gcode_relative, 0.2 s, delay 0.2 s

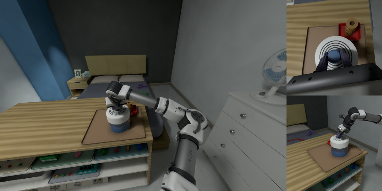R 726 280 172, 47 28 -84, 51 -86 0, 37. Camera 255 15 556, 85 16 -50, 18 -98 0

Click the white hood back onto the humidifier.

G91 G1 X-1.6 Y-0.9 Z9.4 A0.0 B0.0 C0.0 S0.0
